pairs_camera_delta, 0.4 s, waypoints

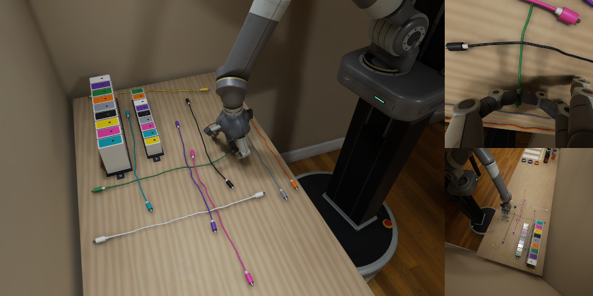R 45 8 1119, 7 69 72, -45 -62 64, 5, tips 0 -15 157, 30 108 170, 0 13 159, -30 95 176. Base. Camera 813, 0 -71 -70

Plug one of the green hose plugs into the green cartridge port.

position x=-1 y=+13 z=+13 rotation rx=-0.1 ry=-0.2 rz=+0.2 grip=-5 thumb thumb_x=+0 thumb_y=+19 thumb_z=-13 index index_x=+0 index_y=+0 index_z=+0 middle middle_x=+0 middle_y=-30 middle_z=-22 ring ring_x=+0 ring_y=+0 ring_z=+0 | base forward=+0 left=+0 turn_left=+0.0
